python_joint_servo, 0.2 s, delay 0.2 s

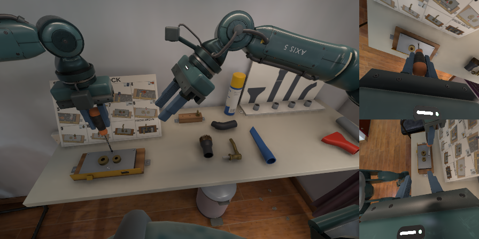R joints 95 50 -78 115 -62 63 -26, 398 -53 223, 0 69 -72, 100 0 0, 43. L joints 114 30 -105 97 110 -85 65, 457 112 163, 0 1 -100, 3 -100 -1, 25. Torso joints 251. Base. Head -14 41. Camera 110 -21 441, 73 -19 -66, -25 -97 0
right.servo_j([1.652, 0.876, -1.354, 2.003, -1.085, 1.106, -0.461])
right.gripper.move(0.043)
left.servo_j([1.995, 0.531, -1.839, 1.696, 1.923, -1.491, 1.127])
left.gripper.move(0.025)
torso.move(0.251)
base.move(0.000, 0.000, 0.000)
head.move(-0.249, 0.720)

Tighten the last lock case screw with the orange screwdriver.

right.servo_j([1.652, 0.874, -1.354, 2.001, -1.085, 1.106, -0.462])
left.servo_j([1.926, 0.553, -1.763, 1.710, 1.867, -1.534, 0.261])
left.gripper.move(0.000)
